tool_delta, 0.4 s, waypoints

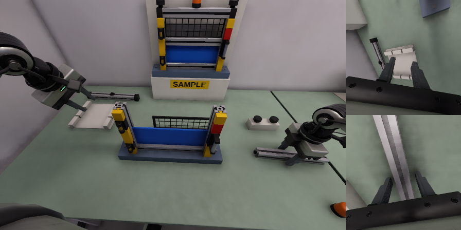R 427 460 247, 0 100 0, -13 0 -99, 52. L -291 285 345, 11 91 41, -52 40 -75, 37. Base. Head 15 45. Camera 479, 0 71 71, 100 0 0

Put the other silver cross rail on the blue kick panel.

R500500500500500500460 L500500500 B500500500
